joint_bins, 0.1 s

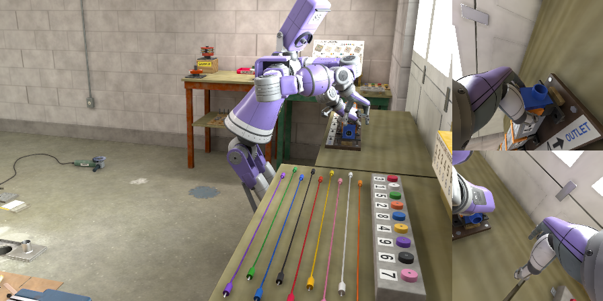R joints 116 91 -84 131 88 -60 13, 403 -281 1061, 0 0 -100, 88 48 0, 54, tips 15 -1 124, 15 95 125, 6 43 74, -10 40 66. L joints 119 -14 -106 101 68 -117 99, 373 -69 982, 0 61 -80, -100 1 0, 40, tips 15 -10 124, 14 -85 125, 6 -45 63, -10 -43 56. Torso joints 451. Base. Camera 400 -2085 1499, -28 91 -31, 96 29 0

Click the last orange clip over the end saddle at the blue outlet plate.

128 128 128 128 128 128 128 144 128 128 128 128 128 128 128 128 128 128 128 128 128 128 128 128 128 128 128 67 128 128 128 128 128 128 128 128 128 128 128 128 128 128 128 128
